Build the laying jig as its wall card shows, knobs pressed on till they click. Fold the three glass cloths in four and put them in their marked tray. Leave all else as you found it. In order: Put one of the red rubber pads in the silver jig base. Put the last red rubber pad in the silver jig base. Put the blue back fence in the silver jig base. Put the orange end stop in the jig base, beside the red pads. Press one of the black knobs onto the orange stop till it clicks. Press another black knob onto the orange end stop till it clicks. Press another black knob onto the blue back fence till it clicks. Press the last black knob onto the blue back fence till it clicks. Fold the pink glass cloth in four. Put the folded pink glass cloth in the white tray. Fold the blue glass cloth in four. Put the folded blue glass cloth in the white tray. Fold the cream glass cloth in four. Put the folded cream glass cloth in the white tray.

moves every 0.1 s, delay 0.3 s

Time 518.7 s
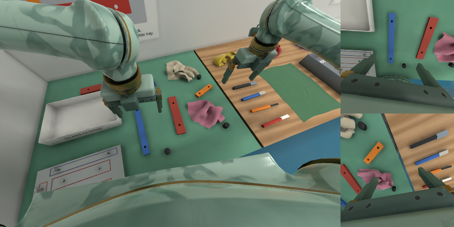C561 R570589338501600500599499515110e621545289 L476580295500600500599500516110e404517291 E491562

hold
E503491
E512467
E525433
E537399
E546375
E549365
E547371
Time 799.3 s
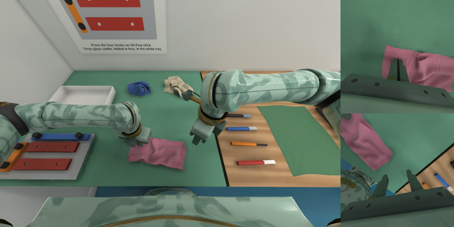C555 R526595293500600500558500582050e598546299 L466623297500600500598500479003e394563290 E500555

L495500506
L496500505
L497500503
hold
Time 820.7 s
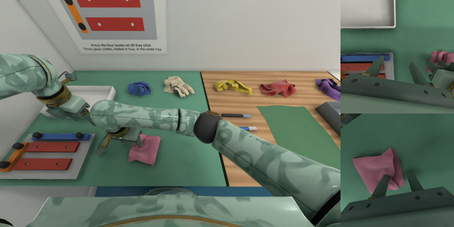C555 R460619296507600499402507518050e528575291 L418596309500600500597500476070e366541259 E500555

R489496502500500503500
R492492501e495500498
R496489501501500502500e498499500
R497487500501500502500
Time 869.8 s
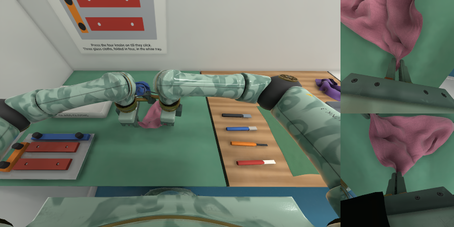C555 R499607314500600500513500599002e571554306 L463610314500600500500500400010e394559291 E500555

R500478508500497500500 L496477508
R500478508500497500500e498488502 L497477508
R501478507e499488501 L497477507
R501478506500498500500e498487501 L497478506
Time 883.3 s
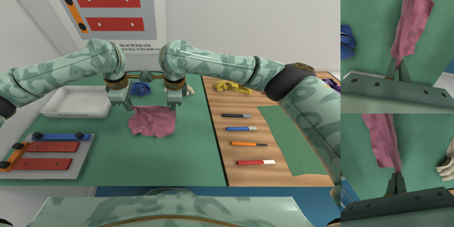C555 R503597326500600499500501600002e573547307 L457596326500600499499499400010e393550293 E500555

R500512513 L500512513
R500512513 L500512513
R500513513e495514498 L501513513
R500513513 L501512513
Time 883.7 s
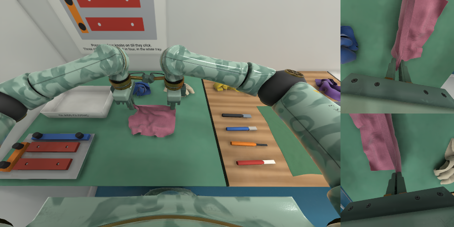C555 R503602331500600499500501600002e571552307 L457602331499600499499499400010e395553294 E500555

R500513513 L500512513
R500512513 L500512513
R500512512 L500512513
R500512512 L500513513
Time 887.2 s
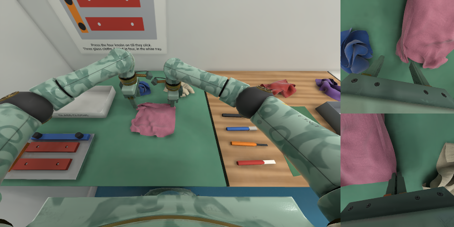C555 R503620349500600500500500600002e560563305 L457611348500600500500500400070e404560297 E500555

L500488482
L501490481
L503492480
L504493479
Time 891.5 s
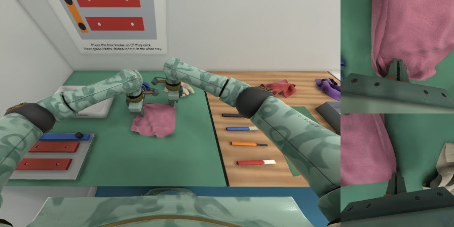C555 R503620349500600500500500600002e560563305 L463623334500600500500500400004e403567294 E500555

L498501513
L498501514
L498501514
L499501514
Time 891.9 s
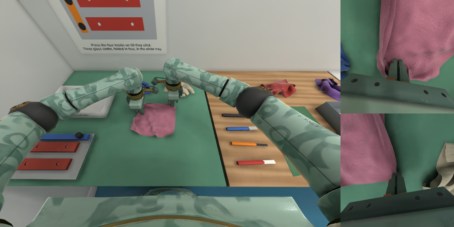C555 R503620349500600500500500600002e560563305 L463623339500600499500499400004e405567295 E500555

L499501514
L498501514
L498500514
L498501514
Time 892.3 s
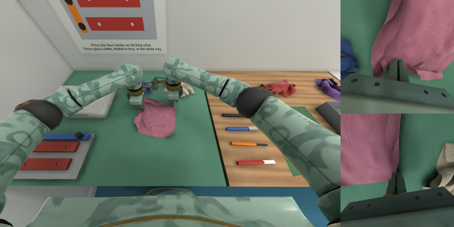C555 R503620349500600500500500600002e560563305 L462623344500600499500499400004e408567297 E500555

L499501514
L498501514
L499501514
L498501514
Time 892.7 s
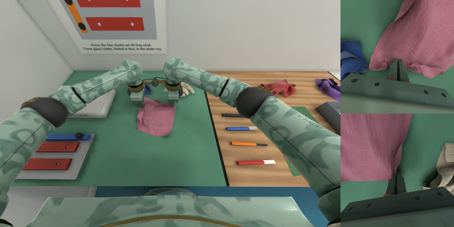C555 R503620349500600500500500600002e560563305 L462623350500600499500499400003e411566298 E500555

L498501514
L498501514501500500500
L498501514
L498501514
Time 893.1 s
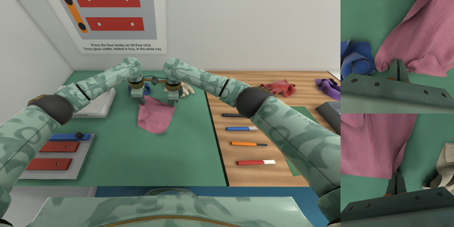C555 R503620349500600500500500600002e560563305 L461623355500600499500499400003e415565300 E500555

L498500511
L499501506
R500500500
hold
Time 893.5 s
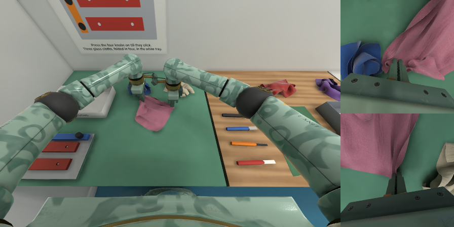C555 R503620349500600500500500600002e560563305 L461623361500600499500499400003e419564302 E500555

hold
hold
L500495500
L500489500
L500482500
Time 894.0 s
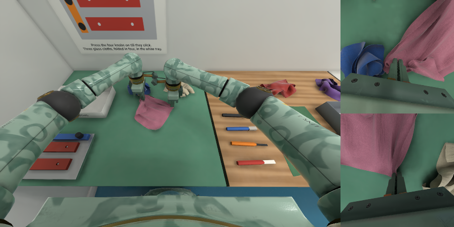C555 R503620349500600500500500600002e560563305 L460623362500600500500500400003e421564302 E500555

L500478498
L500479493
L500484486
L501489480
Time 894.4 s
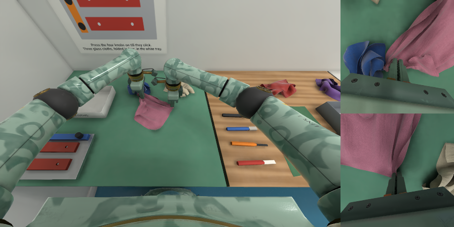C555 R503620349500600500500500600002e560563304 L460618362500600500500500400004e420562302 E500555

L502491477500500500500
L502493475
L501493475
L501493475
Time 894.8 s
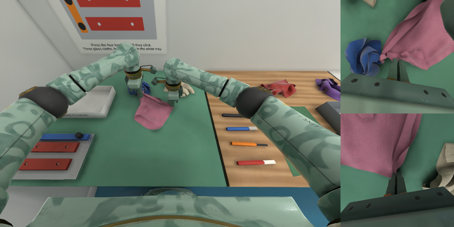C555 R503620349500600500500500600002e560563304 L461611356500600501500501400004e414560302 E500555

L502493474
L502493474
L501493476
L501494480
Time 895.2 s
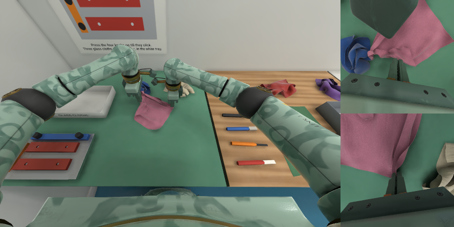C555 R503620349500600500500500600002e560563304 L461608346500600501500501400004e407559299 E500555

L501496485
L501498491
hold
hold
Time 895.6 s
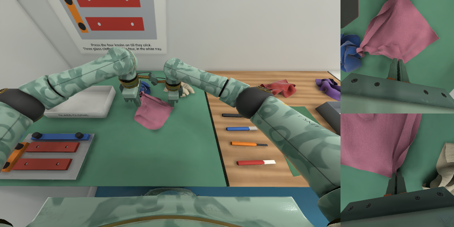C555 R503620349500600500500500600002e560563305 L462606338500600501500501400004e402557297 E500555

L500499500
hold
hold
hold
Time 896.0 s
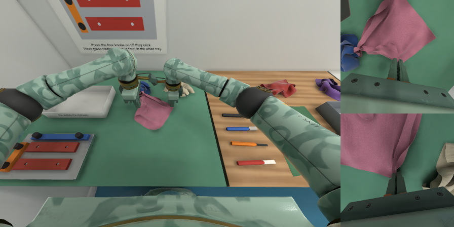C555 R503620349500600500500500600002e560563304 L462606336500600500500500400004e401557297 E500555

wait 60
R503498497500502500500 L500498502500502500540
R505497495500505500500 L500497505500504500540
R509497492500507500500 L500496508500507501528
R511496490500509500500 L499495511500509501500
R512496489500510500500 L499494512500510500500
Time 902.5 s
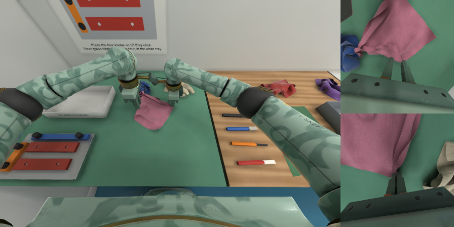C555 R504620348500600500502500600002e561563304 L462605337501600500498500400037e401557297 E500555

R512495489500510500500 L499494512501510500500
R511496489500510500500 L499494512501509500500
R511496489499510500500 L500495512500509500500
R512497488499509500500 L502496512500510500500
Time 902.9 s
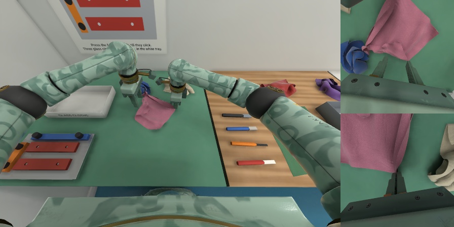C555 R508618344500600501515499599002e567563304 L461603342500600500485500401050e404556298 E500555

R511497488500509500500 L503498512500510500500
R511498487500509500500 L504498512501509500500
R511499487499508500500 L504498512501509500500
R511499488499508500500 L505499513501509500500
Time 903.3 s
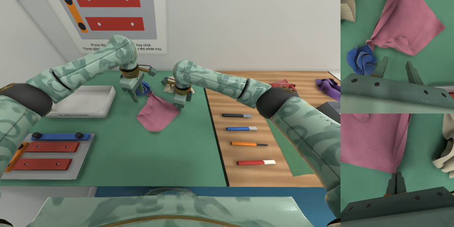C555 R513617340500600501529499596002e575562303 L462602347500600500471500404050e407556300 E500555

R510500488499508500500 L505499512500509500500
R508500490500507500500 L504500509500507500500
R506500492500505500500 L503499506501505500500
R503499496 L502500503501503500500
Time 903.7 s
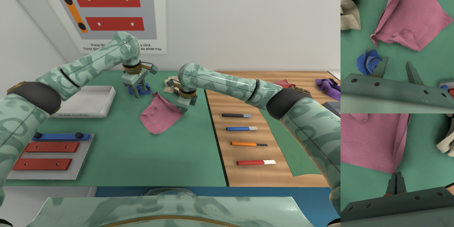C555 R517617335499600501541500591002e581561302 L464601352500600500459500409050e412556302 E500555

R501499498
hold
hold
hold
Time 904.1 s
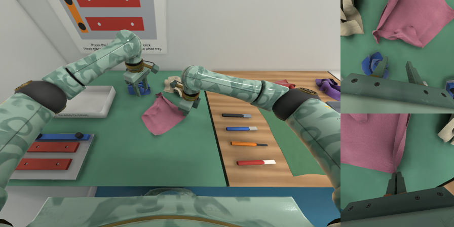C555 R519617332499600501546500589002e585561301 L465602355500600500453500412050e415556303 E500555

hold
L503500497500498500540
L506501494500497500540
L511502490500495500540
L514503487500493500524
L515504486500492500500
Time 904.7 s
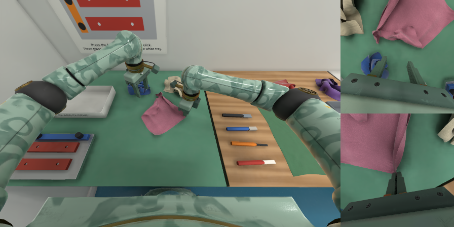C555 R519617332499600500546500589002e585561301 L466602354500600500454500411071e415556303 E500555

L514504486500492500500
L514504486500493500500
L514504487500493500500
L512503489499494500500
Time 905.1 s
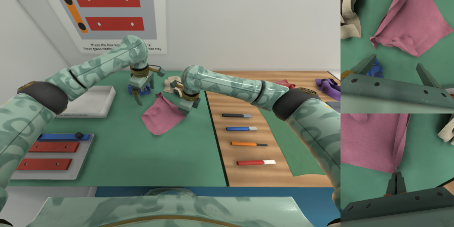C555 R519617332499600500546500589002e585561301 L471604349500600500463500407110e416557303 E500555

L509502492499496500500
L505501495500498500500
hold
hold
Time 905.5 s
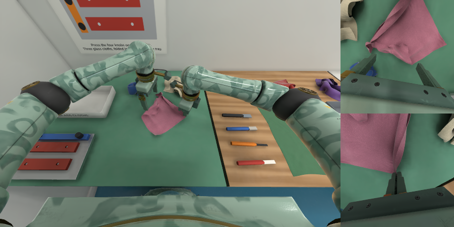C555 R519617332499600500546500589002e585561301 L476605344500600500472500404110e417557303 E500555

hold
hold
L501503498500500500460e501506499
L503507495500500500460
L505512492500500500460
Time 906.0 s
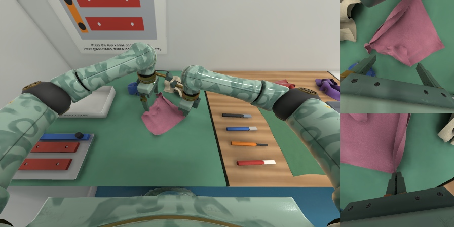C555 R519617332499600500546500589002e585561301 L477605344500600500473500404110e417557303 E500555

L506516491500500500460
L506519491500500500460
L506518492500500500469
L504519493
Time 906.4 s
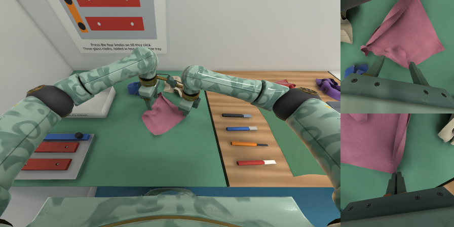C555 R519616332499600501546500589002e585561301 L479609341500600500474500404053e418560303 E500555

L503519496
L501517498
L500512499
L500506499
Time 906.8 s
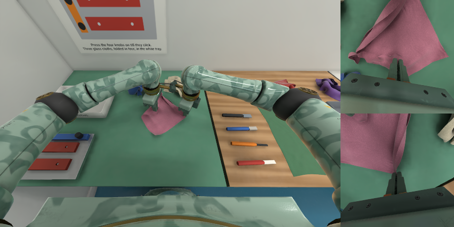C555 R519616332499600500546500589002e585561301 L481617338499600500474500404004e419565301 E500555

L500501500500500500497
hold
L500499500500500500506
hold
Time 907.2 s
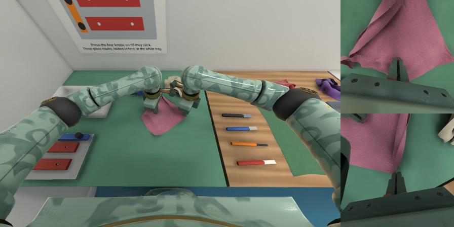C555 R519616332499600500546500589002e585561301 L481622338500600500474500404004e419568300 E500555

hold
hold
L500500499
hold
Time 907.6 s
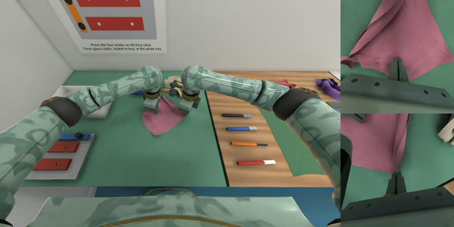C555 R519616332499600500546500589002e585561301 L481622338500600500473500404002e420568300 E500555

L500501499
hold
hold
L500500500
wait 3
L497500500
L492500501
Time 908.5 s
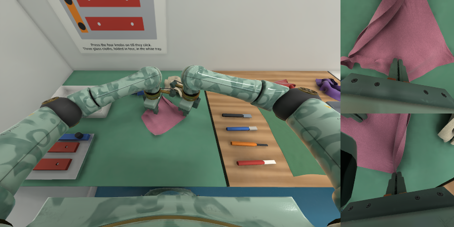C555 R519616332499600500546500589002e585561301 L481622338500600500473500404002e420568300 E500555

L489500502
L488500503
L487500503
L487500503
L488501503
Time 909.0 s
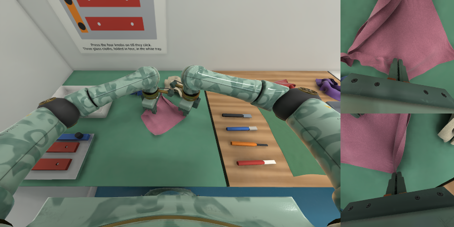C555 R519616332499600500546500589002e585561301 L478623339500600500474500404002e418568299 E500555

L487500503
L487500504
L487500504
L487500503
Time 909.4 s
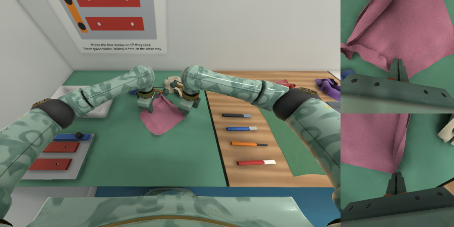C555 R519616332499600500546500589002e585561301 L474623340500600500473500404002e414568298 E500555

L487500503
L487500503
L487500503
L488500503
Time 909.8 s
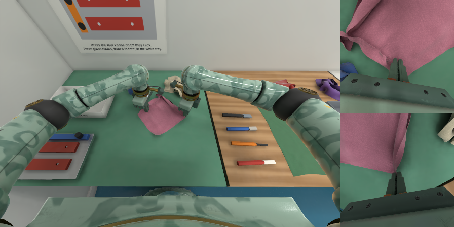C555 R519616332499600500546500589002e585561301 L468623342500600500473500404002e411568297 E500555

L487500503
L487500503
L488500503
L488500504
